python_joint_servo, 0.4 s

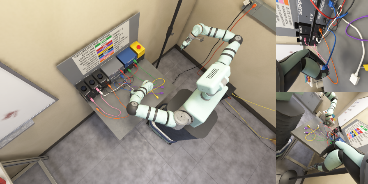R joints 74 106 -73 107 -61 74 91, 399 -368 236, 0 0 -100, 27 96 0, 13, tips 12 21 105, 13 57 105, 5 36 62. L joints 90 52 -102 115 104 -131 149, 439 260 96, -26 51 -82, -89 -46 0, 6, tips 13 -25 104, 13 -50 105, 5 -37 53. Torso joints 264. Base. Camera 198 557 1304, 19 -29 -94, -74 -67 6
right.servo_j([1.285, 1.852, -1.266, 1.864, -1.067, 1.289, 1.586])
right.gripper.move(0.013)
right.move_thumb(0.012, 0.021, 0.105)
right.move_index(0.013, 0.057, 0.105)
right.move_middle(0.005, 0.036, 0.062)
left.servo_j([1.578, 0.912, -1.781, 2.002, 1.813, -2.281, 2.594])
left.gripper.move(0.006)
left.move_thumb(0.013, -0.025, 0.104)
left.move_index(0.013, -0.050, 0.105)
left.move_middle(0.005, -0.037, 0.053)
torso.move(0.264)
base.move(0.000, 0.000, 0.000)

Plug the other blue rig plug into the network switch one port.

right.servo_j([1.285, 1.852, -1.266, 1.864, -1.067, 1.288, 1.587])
right.move_index(0.013, 0.058, 0.105)
right.move_middle(0.005, 0.037, 0.062)
left.servo_j([1.497, 0.954, -1.652, 2.165, 1.425, -2.157, 2.147])
left.gripper.move(0.000)
left.move_thumb(0.015, -0.042, 0.098)
left.move_index(0.016, -0.034, 0.098)
left.move_middle(0.005, -0.037, 0.054)
